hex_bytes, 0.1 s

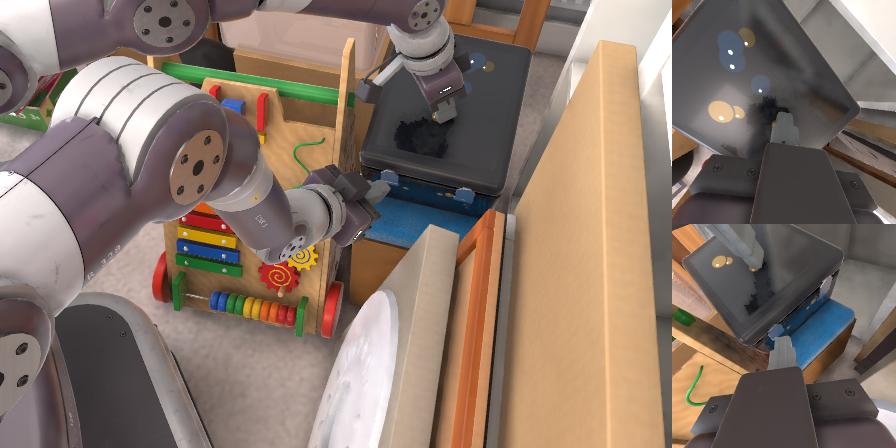R 62 652 493, 58 52 62, 64 17 -75, 0. L 159 595 594, 34 93 15, 30 4 -95, 0. Camera 1011, 1 83 56, 100 -1 0

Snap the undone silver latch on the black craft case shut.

80680B7348008008009308287FB745800800800930
